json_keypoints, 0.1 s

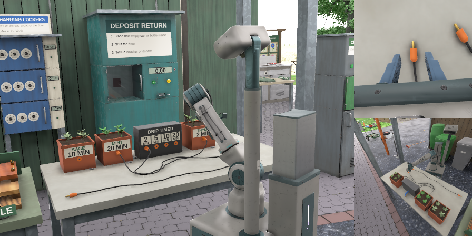R 446 -341 63, -33 -47 -82, -82 57 0, 42. Base. Camera -768 1105 602, 73 -66 -20, -67 -74 -4
{"arm": {"points": [484.8, -285.2, 161.8, 470.9, -358.9, 63.2, 420.3, -323.4, 63.2]}, "base": [0.0, 0.0, 0.000]}

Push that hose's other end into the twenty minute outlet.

{"arm": {"points": [483.9, -286.6, 158.9, 469.8, -360.3, 60.3, 419.3, -324.5, 60.2]}}
